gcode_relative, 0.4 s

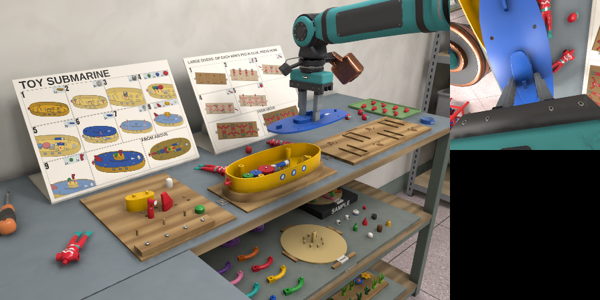R 636 -274 128, -4 2 -100, 95 -31 -4, 37. Base. Camera 255 755 460, 50 -78 -38, -84 -54 -1

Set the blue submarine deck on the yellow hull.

G91 G1 X1.8 Y91.8 Z-18.4 A0.0 B0.0 C0.0 S0.1
